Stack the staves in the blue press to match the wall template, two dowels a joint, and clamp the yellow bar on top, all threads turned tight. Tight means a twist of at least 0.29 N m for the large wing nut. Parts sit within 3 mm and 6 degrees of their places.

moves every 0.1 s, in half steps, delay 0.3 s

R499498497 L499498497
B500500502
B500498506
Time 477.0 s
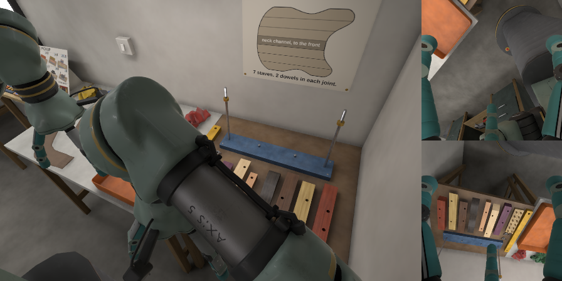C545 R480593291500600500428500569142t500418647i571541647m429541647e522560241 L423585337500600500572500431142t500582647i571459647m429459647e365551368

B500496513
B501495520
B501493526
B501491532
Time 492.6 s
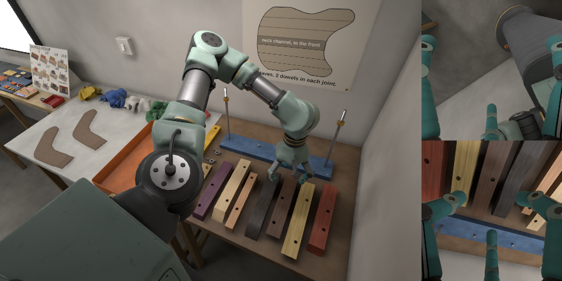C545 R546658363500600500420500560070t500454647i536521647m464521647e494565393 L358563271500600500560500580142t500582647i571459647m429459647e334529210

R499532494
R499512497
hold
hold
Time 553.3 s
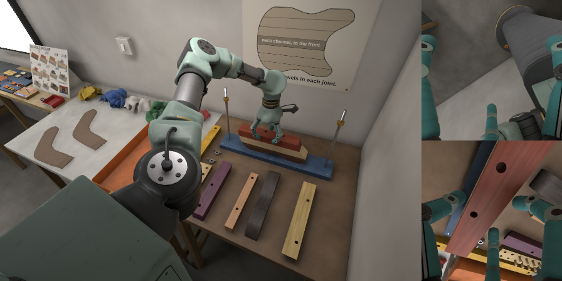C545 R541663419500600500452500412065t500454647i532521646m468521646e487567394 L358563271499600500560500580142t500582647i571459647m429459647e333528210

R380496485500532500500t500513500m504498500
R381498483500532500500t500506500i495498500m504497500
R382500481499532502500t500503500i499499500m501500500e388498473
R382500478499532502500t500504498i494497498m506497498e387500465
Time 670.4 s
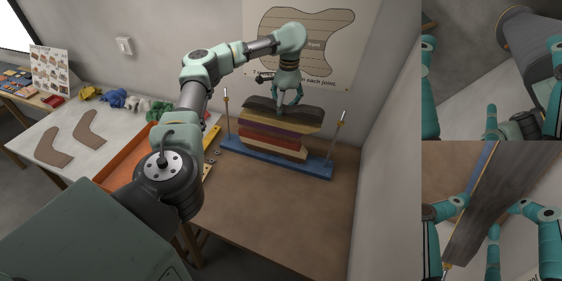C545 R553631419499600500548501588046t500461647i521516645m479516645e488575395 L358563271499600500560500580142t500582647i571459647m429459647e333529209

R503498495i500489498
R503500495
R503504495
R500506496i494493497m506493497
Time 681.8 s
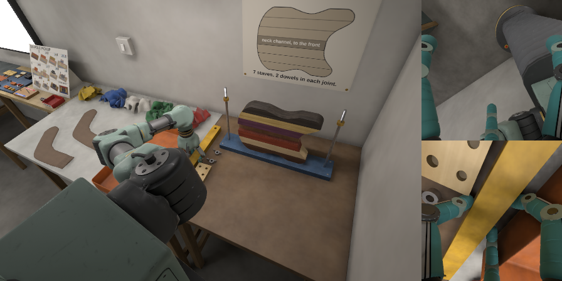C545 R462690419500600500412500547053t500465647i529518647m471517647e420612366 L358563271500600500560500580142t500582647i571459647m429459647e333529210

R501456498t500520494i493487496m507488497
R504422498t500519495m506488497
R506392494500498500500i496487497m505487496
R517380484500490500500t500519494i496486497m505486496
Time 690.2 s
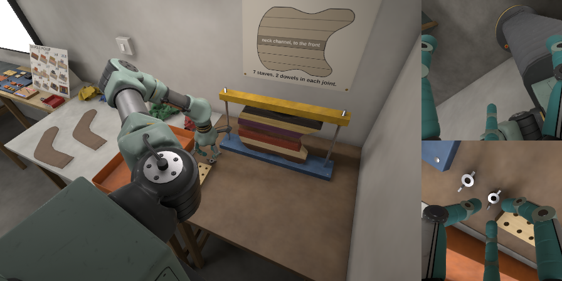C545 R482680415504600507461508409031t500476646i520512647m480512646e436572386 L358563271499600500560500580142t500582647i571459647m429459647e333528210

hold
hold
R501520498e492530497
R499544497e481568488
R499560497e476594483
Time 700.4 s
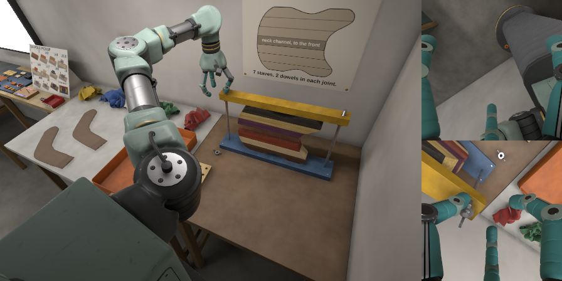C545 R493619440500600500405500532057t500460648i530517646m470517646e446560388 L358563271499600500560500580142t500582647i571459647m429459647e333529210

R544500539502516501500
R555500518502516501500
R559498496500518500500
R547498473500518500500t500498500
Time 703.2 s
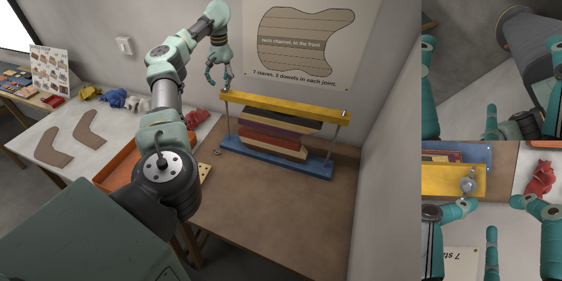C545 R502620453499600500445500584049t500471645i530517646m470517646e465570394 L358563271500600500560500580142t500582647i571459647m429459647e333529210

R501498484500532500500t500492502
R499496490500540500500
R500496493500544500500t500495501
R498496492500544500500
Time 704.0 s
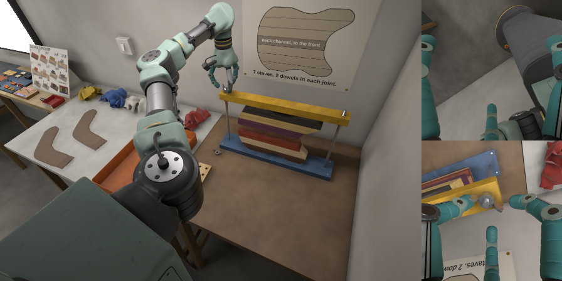C545 R505620446501600500479500598053t500465647i530517646m470517646e460572393 L358563271499600500560500580142t500582647i571459647m429459647e334529210

R488496497501546503500
R491496499502544501500
R493496500502542501500t500499500
R490496501501530503500
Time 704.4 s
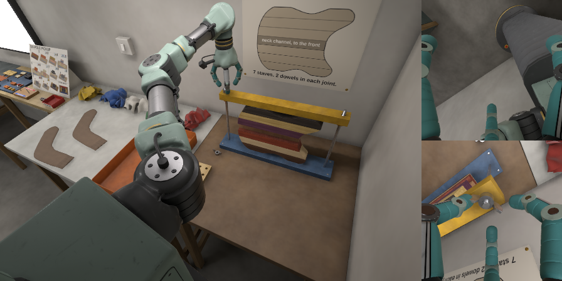C545 R505620446500600500507500600054t500464647i530517646m470517646e460575393 L358563271499600500560500580142t500582647i571459647m429459647e334529209

Rt500501499
hold
Rt500502499
Rt500503500
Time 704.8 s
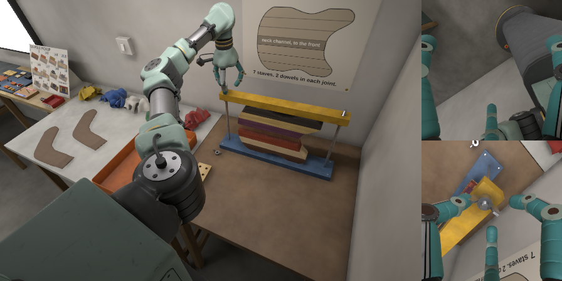C545 R506620445501600500531500595055t500463647i530517646m470517646e461577394 L358563271499600500560500580142t500582647i571459647m429459647e333529210

hold
Rt500504500
R485496502
R494494499t500504499
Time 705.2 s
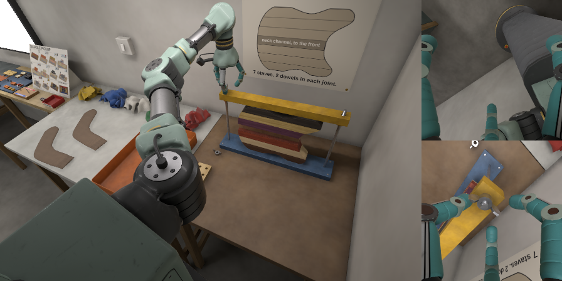C545 R506620445501600500532500595054t500463647i530517646m470517646e461577394 L358563271499600500560500580142t500582647i571459647m429459647e333529210

R501488494
R503464492t500504499
R500440493502500501500t500507499i497498500m503498500
R492430486500488500500t500508500i491495500m509495501
R487440475500474500500t500507498i490494497m509494498
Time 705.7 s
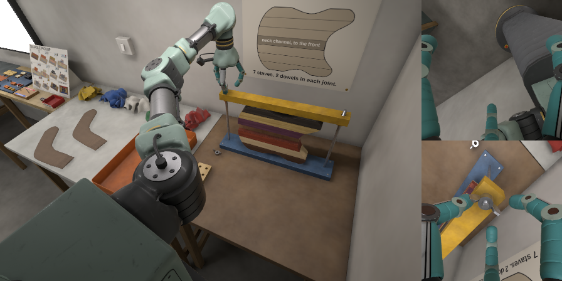C545 R506620445500600500532500595053t500464647i530517646m470517646e461577394 L358563271499600500560500580142t500582647i571459647m429459647e333529210

R481458470500462500500t500518493i477486489m523487489
R480476468500458500500t500502500i499499500m502499500
R477486469500456500500t500503500i496498500m505497499
R475490468500456500500t500510496i487493494m513492494
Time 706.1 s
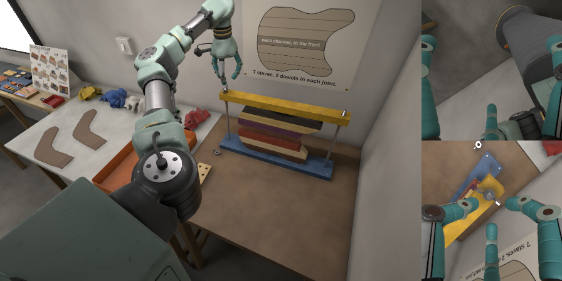C545 R504609443500600500525500597037t500473646i523514646m477513646e459568393 L358563271500600500560500580142t500582647i571459647m429459647e334529209

R476488466500456500500t500500501i500500501m500500501
R476488466498456499500t500493504i509505505m491505505
R476486466498456499500i513507506
R476488466500456500500t500495502m492505503
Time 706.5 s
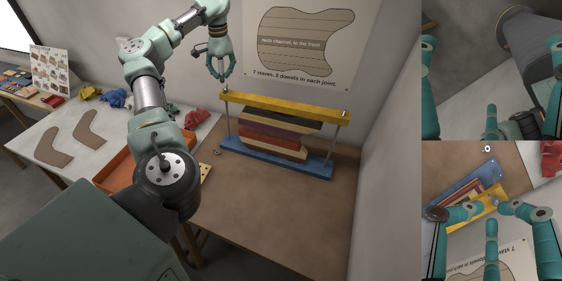C545 R500606438500600501497499600013t500483643i512507642m489507642e451562390 L358563271499600500560500580142t500582647i571459647m429459647e334529210

R476488466500456500500e463466477
R476490466500456500500
R475490468500456500500
R477496469500456500500
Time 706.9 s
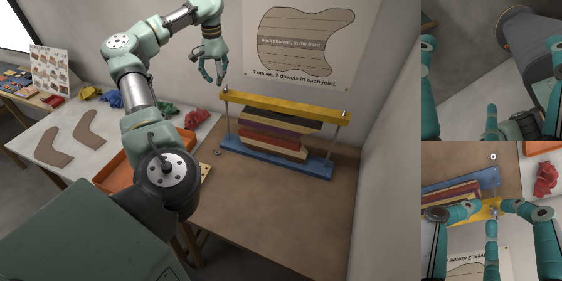C545 R496605432500600500469500595030t500476647i520511646m481511646e444556387 L358563271500600500560500580142t500582647i571459647m429459647e334529210

R479510473498456499500
R481528477498456499500
R486558484500456500500
R492584490500458500500
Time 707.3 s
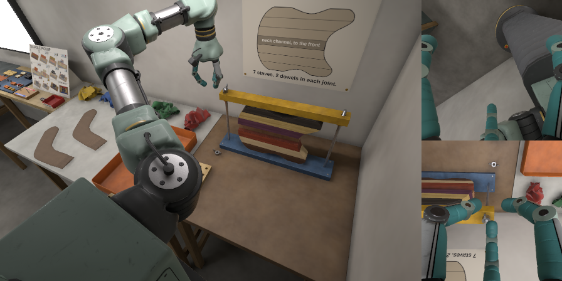C545 R491604427500600501443499582032t500476647i521512646m479512647e438550382 L358563271499600500560500580142t500582647i571459647m429459647e334529210

R497606498500462500500
R501616503500466500500e491570511
R502622504500468500500
R502622504500468500500
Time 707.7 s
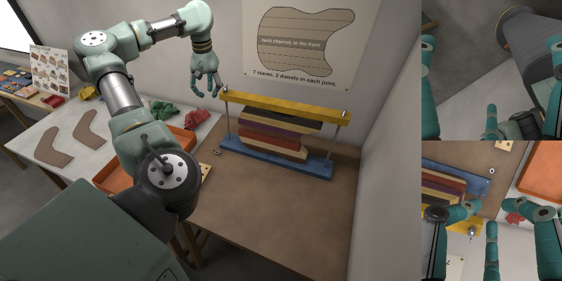C545 R488613424500600500422500563032t500476647i521512646m479512647e433554381 L358563271500600500560500580142t500582647i571459647m429459647e334529210

R502622504500468500500
R503620507502470501500
R503620507502470501500
R501620506502470501500
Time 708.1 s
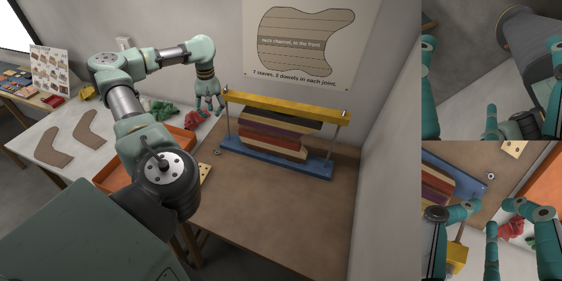C545 R488637425500600500410500544032t500476647i521512646m479512647e433567383 L358563271500600500560500580142t500582647i571459647m429459647e334529210

R502616504500470500500
R502608504501474498500
R502588501501482498500
R500566500
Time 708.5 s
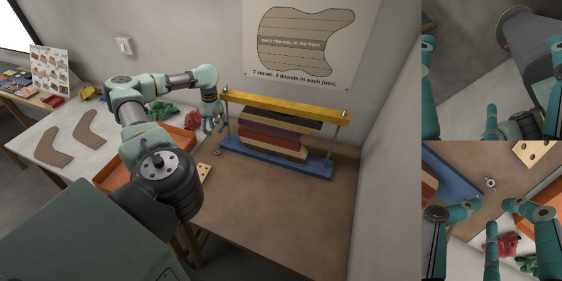C545 R488660426500600500403500525032t500476647i521512646m479512647e435584385 L358563271500600500560500580142t500582647i571459647m429459647e334529210

R499536497502496501500
hold
hold
hold
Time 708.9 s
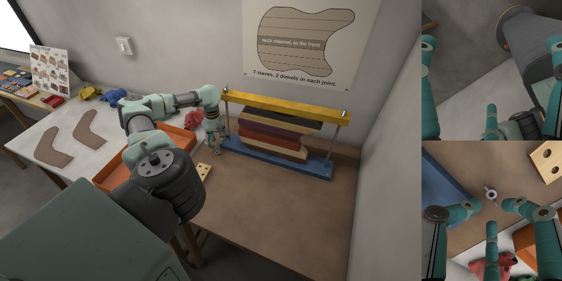C545 R489678427500600500401500512032t500476647i521512646m479512647e438598383 L358563271500600500560500580142t500582647i571459647m429459647e334529210

hold
R500520500500502500500e506512499
R500544500
R503558499
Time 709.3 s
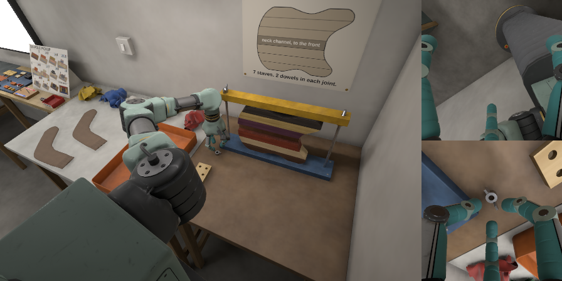C545 R489680427500600500401500511032t500476647i521512646m479512647e439600383 L358563271500600500560500580142t500582647i571459647m429459647e334529210

R501552498
R501534498
Rt500505500i497498500m504498500
R499502497i491495500m509495500
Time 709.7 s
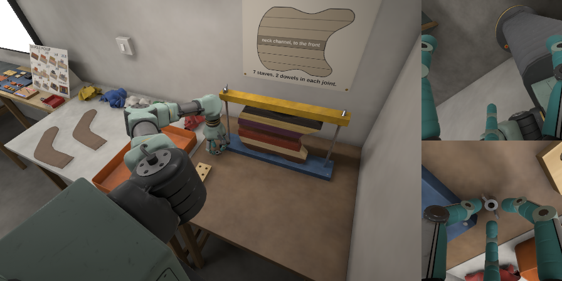C545 R489689427500600500401500512032t500476647i521512646m479512647e440604383 L358563271500600500560500580142t500582647i571459647m429459647e334529210

R499500497t500506500m504497500
Rt500506500i496498500m505497500
Rt500506500i500501500m501500500
Rt500502499i498499499m502499499
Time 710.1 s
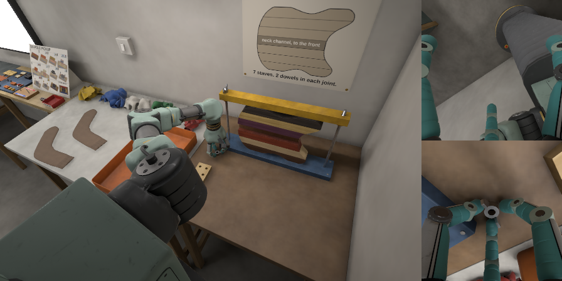C545 R489692427500600500401500512022t500480647i516509647m484509647e442608382 L358563271500600500560500580142t500582647i571459647m429459647e334529210

Rt500505497i491493495m508496496
Rt500509495i484489491m514492492
Rt500513493i482488489m517491490
R502490497m516492491
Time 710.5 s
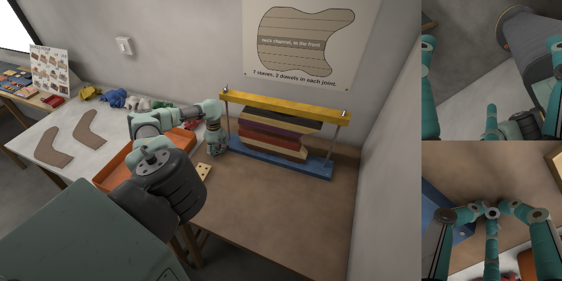C545 R489692427500600500401500512018t500484647i515510647m485508647e442608382 L358563271500600500560500580142t500582647i571459647m429459647e334529210

R503468495t500512494m515493492
R508440491i483489490
R527418475
R549408455
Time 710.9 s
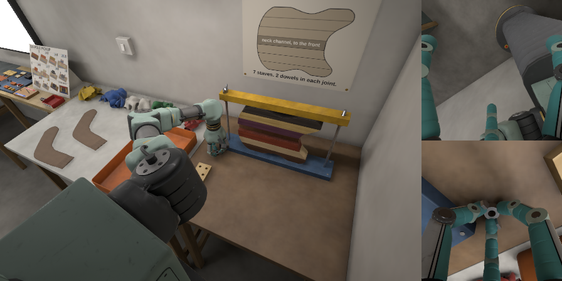C545 R489692427500600500401500512015t500484646i514508646m487507646e442608382 L358563271500600500560500580142t500582647i571459647m429459647e334529210

R564406443
R569408437
R571410435e521420523
R569410437e527418521
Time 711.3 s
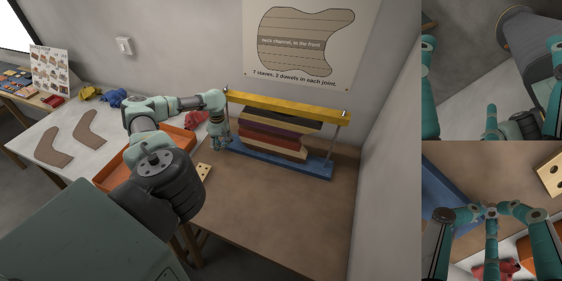C545 R495677422500600500401500512015t500484646i514508646m487507646e440599384 L358563271500600500560500580142t500582647i571459647m429459647e334529210

R569410437
R569410437
R568410436
R568410436
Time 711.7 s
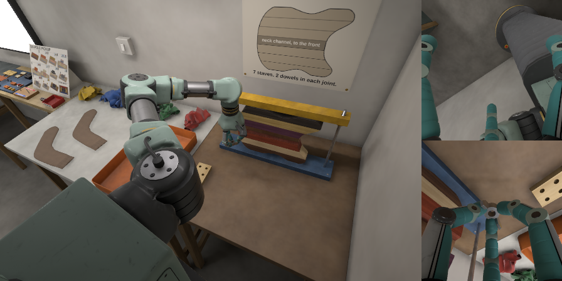C545 R508661411500600501401500512015t500484646i514508646m487507646e444584388 L358563271499600500560500580142t500582647i571459647m429459647e334529210

R568410436
R571412438
R575412440500502500500
R580414446500504500500i483488489m515494492
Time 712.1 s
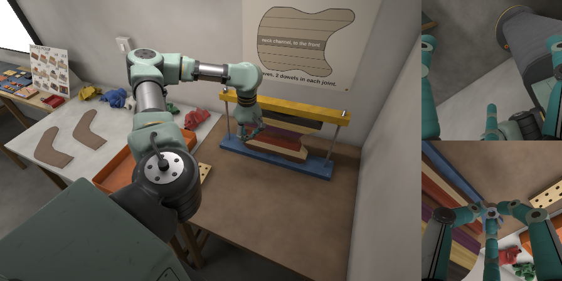C545 R521644400500600500401500512015t500484646i514508646m487507646e453569392 L358563271500600500560500580142t500582647i571459647m429459647e334529210

R588420456500506500500
R598428467500508500500
R608436482498512499500
R614444495498516499500
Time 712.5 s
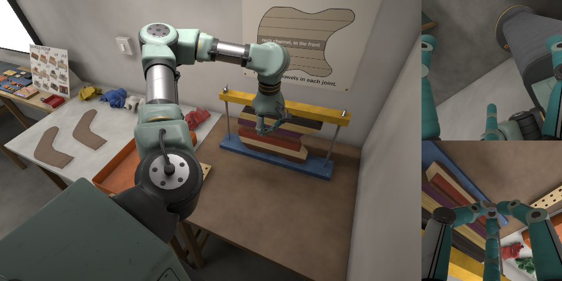C545 R535628389500600501401500514015t500484646i514508646m487507646e465556392 L358563271500600500560500580142t500582647i571459647m429459647e334529210

R618454507500520500500
R619460513500520500500
R620464518501520498500
R619464520501522498500
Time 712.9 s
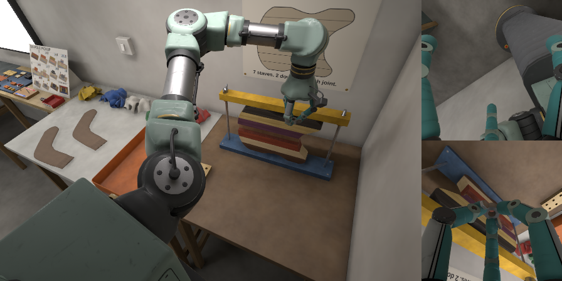C545 R555617387500600500402500522015t500484646i514508646m488508646e484550391 L358563271500600500560500580142t500582647i571459647m429459647e333529210

R618464519503522499500
R612468517503520499500
R589486513501514498500
R559504508501510498500
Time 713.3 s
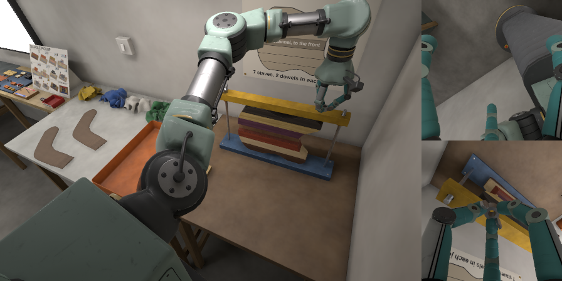C545 R578610391500600499407500536015t500484646i514508646m488508646e506553388 L358563271500600500560500580142t500582647i571459647m429459647e333529210

R528508503
hold
hold
hold
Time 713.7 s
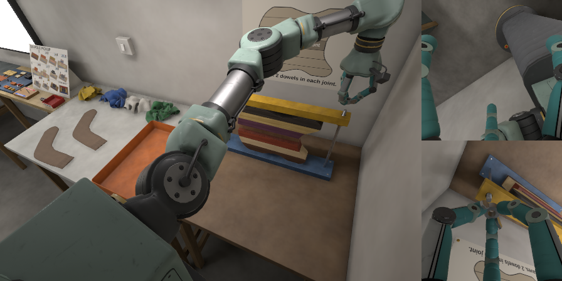C545 R593609394500600499410500544015t500484646i514508646m488508646e525561380 L358563271499600500560500580142t500582647i571459647m429459647e333529210

R501496498
Rt501512494i483487489m514494493
hold
hold
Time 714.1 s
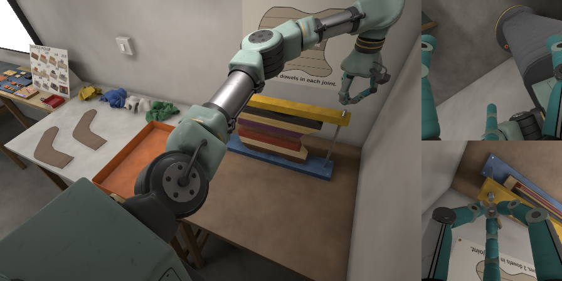C545 R593609394500600500410500544015t500484646i514508646m488508646e526562380 L358563271500600500560500580142t500582647i571459647m429459647e333529210

hold
R499508497
R500520496
R500528496
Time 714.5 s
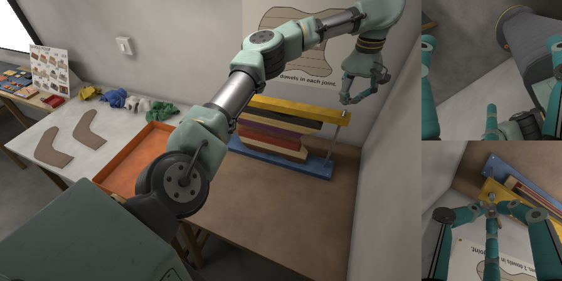C545 R594609394500600500410500544015t500484646i514508646m488507646e526562380 L358563271499600500560500580142t500582647i571459647m429459647e333529210

R502528497
R501526498
R499520497
R499512497
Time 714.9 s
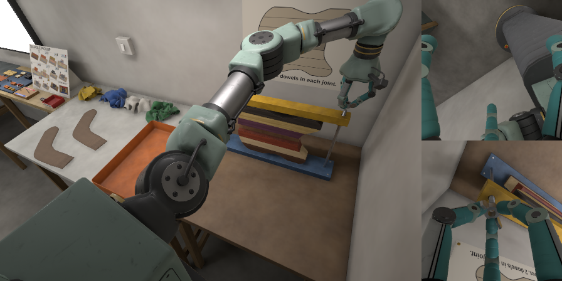C545 R593614394500600500410500544015t500484646i514508646m488507646e526563380 L358563271500600500560500580142t500582647i571459647m429459647e333529210

Rt501512494i483488489m513494493
hold
hold
R500506496t501515492i478485484m517492490
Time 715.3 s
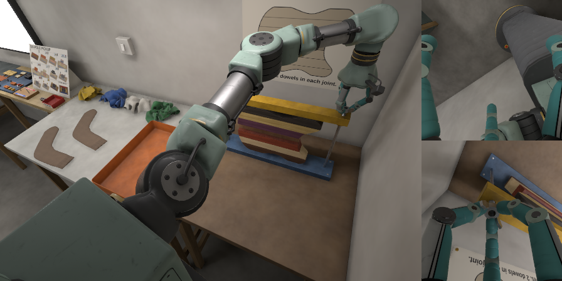C545 R593618394500600500410500544015t500484646i514508646m488508646e525563381 L358563271499600500560500580142t500582647i571459647m429459647e333529210

R500514496t501515492i479486486m517491490
R500512496t500505498i492495496m506497497
R501504498t500499500i501500500m499501500
Rt500498500i502501500m498501500
Rt500497500i503502500m497502500
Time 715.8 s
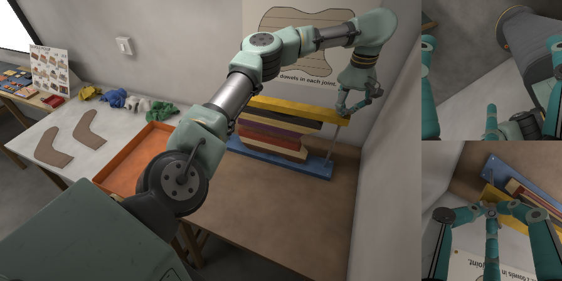C545 R593620394500600500410500544014t500484646i514508646m488507646e525564381 L358563271500600500560500580142t500582647i571459647m429459647e333529210

Rt500496500i503502500m496502500
Rt500487500i510506500m489507501
Ri510506500m489506501
Rt500492500
Rm496502500
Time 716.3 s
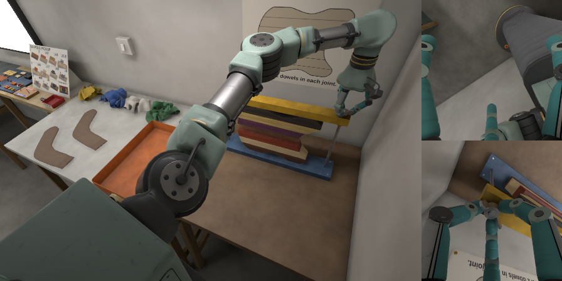C545 R593620394500600500410500544022t500480646i517510647m485509646e525564381 L358563271500600500560500580142t500582647i571459647m429459647e333529210

R498494496t500497500i503502500m496502500
R485490493t500497500i503502500m496502500
R470486491500502500500t500497500m497502500
R458486488500504500500
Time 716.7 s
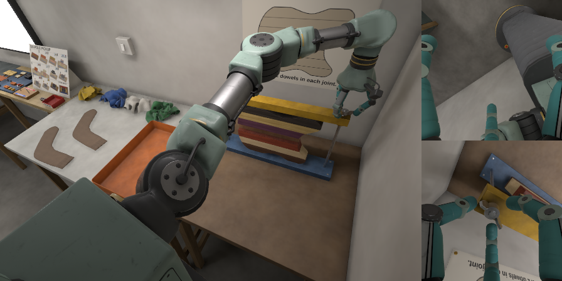C545 R594620394500600500410500544045t500469646i527515647m474515647e525564381 L358563271500600500560500580142t500582647i571459647m429459647e333529210

R451492488500506500500
R450494502
R453496518500506500500t500504499
R471496536499506502500
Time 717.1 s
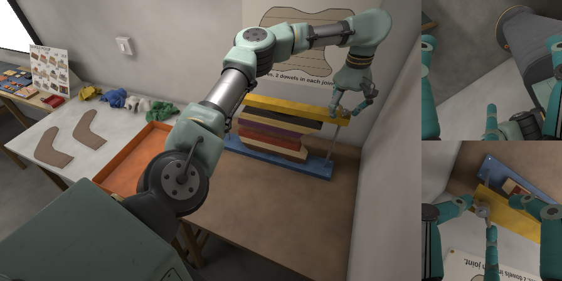C545 R589619393500600500411500545054t500463647i529517647m471517647e520560383 L358563271499600500560500580142t500582647i571459647m429459647e333529210

R489498548499506502500t500506499
R514498549502506501500t500507499
R533498542
R547498522502504501500t500504499
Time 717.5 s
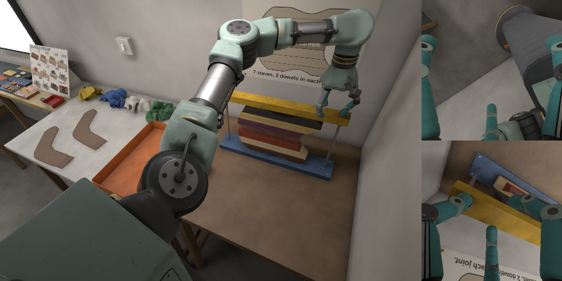C545 R581618396501600500413501548055t500462647i530517647m471517647e512557386 L358563271500600500560500580142t500582647i571459647m429459647e333529210

R552500499500504500500
R546500475500506500500t500498500
R534500457500506500500t500496501
R513498449502506501500t500494502
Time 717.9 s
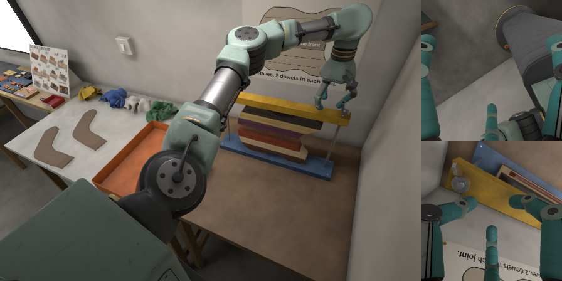C545 R585618404500600500414500551049t500470646i530517647m470517647e519561384 L358563271500600500560500580142t500582647i571459647m429459647e333529210

R492498448t500493502
R471498459500506500500t500492502
R456498473500506500500t500493501
R450498497500506500500
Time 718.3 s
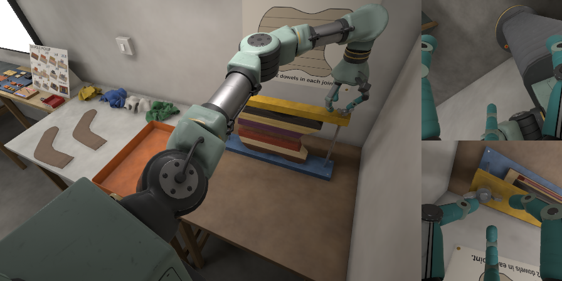C545 R591619399500600500416500554049t500471645i530517647m470517647e524564381 L358563271499600500560500580142t500582647i571459647m429459647e333529210

R453498518500506500500
R471496536500506500500t500503500
R490498546500506500500t500505500
R514498549500506500500t500507499
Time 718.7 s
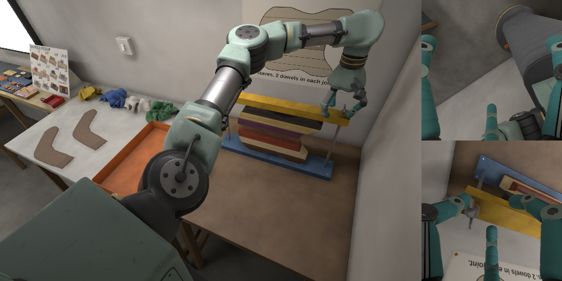C545 R585619394500600501418500557056t500460647i530517647m470517647e516559385 L358563271499600500560500580142t500582647i571459647m429459647e333529210

R535498545502504501500t500507499
R552500525500504500500t500504499
R556502501
R546500475502504501500
